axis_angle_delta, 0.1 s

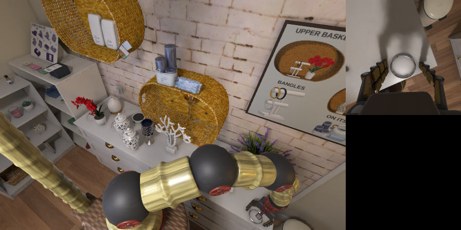R 424 -490 15, 0 0 -100, -45 -89 0, 94. Base. Camera -44 -173 1113, 63 33 -70, 46 -89 0

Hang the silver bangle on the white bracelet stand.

position: 0.0 0.0 0.3; rotation: 0.72 0.63 0.28 0.1; gripper: 7.4
base: 0.0 0.0 0.0
